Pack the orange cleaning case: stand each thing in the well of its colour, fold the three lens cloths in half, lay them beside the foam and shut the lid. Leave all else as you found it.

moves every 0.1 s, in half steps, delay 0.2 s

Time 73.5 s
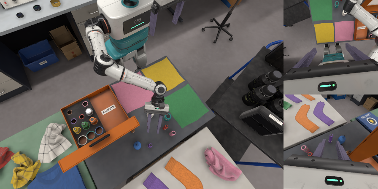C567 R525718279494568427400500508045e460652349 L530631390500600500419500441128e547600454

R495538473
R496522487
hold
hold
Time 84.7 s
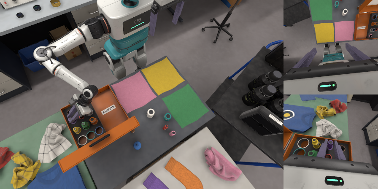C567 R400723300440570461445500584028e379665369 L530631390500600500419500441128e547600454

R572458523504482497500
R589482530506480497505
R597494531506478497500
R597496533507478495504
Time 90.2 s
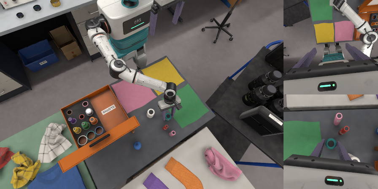C567 R555741309513593466407500464049e475667355 L530631390500600500419500441128e547600454

hold
R500500500500500500496
hold
R500500500500500500496
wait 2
R502480500
R502458500
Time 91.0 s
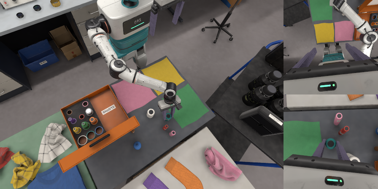C567 R555741309513593466407500464044e475667355 L530631390500600500419500441128e547600454

R500438500
R498426502
R491416505
R479416509
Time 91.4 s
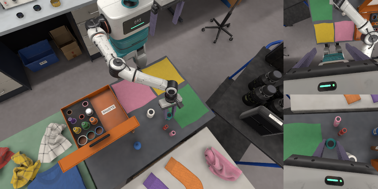C567 R555733309513593466407500464044e475663355 L530631390500600500419500441128e547600454

R451440522
R425468533
R412486539
R410492541
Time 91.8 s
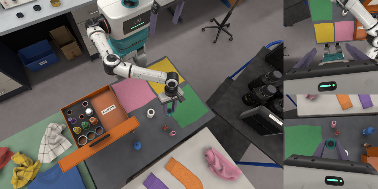C567 R550717312513593466407500464044e467654352 L531631390500600500419500441128e547600454

R410496543
R410496543
R410496541e412488497
R408496538
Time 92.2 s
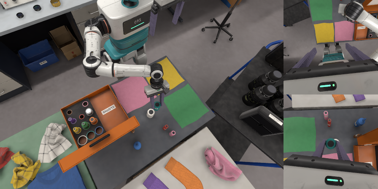C567 R530714321514593465407500464044e446651346 L530631390500600500419500441128e547600454

R407496534
R404496526
R402496511
R403496501502502502500
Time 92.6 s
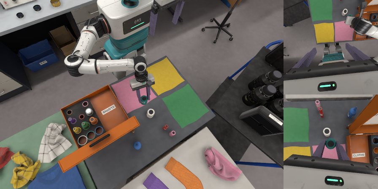C567 R510713329514593465407500464044e426650347 L530631390500600500419500441128e547600454

R403496489
R404496477502504502500
R407496470502504500500
R410496464
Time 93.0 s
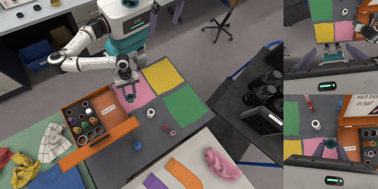C567 R489711330513593466406500465044e405653352 L530631390500600500419500441128e547600454

R410496460500502502500
R411496456500504502500
R416498449
R421502443
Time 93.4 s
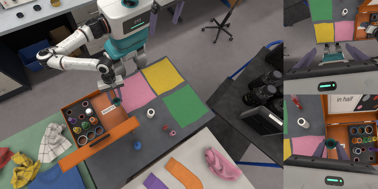C567 R469710322512593466406500466044e388659361 L530631390500600500419500441128e547600454

R428504434500502500500
R435504427
R444506422498502502500
R448506417
